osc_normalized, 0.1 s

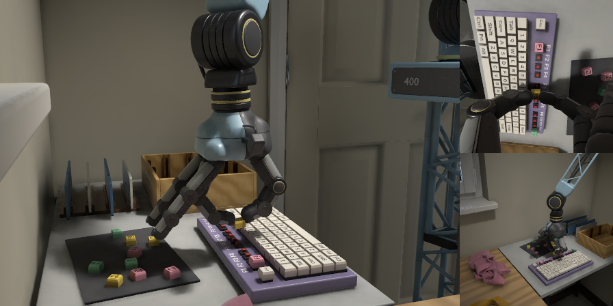R 655 -5 64, -5 2 -100, 96 -28 -6, 10, tips 0 -19 158, 30 126 155, 0 14 160, -30 126 155. Base. Camera 1053 587 306, -53 -82 -18, -84 54 0

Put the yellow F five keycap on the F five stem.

[0.005, -0.002, -0.027, 0.000, 0.000, 0.000, 1.00, 0.000, 0.000, 0.000, 0.000, 0.000, 0.000, 0.000, 0.000, 0.000, 0.000, 0.000, 0.000, 0.000, 0.000, 0.000]
